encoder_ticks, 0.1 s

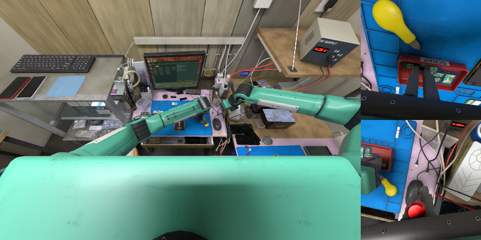R joints 69 56 -96 108 -119 59 -142, 559 -277 138, 24 10 -97, 37 -93 0, 6. L joints 43 -5 -72 64 22 -78 66, 595 -128 27, 32 1 -95, -1 100 1, 9. Torso joints 742. Base. Head 0 60. Camera 122 -3 766, 50 0 -87, 0 -100 0
2835,2689,951,3276,695,2722,431,6,2542,1986,1231,2772,2298,1157,2800,9,742,0,0,2048,2047,2732

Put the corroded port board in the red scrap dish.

2835,2688,951,3276,696,2722,431,0,2541,1985,1231,2768,2297,1160,2800,12,742,0,0,2048,2047,2732
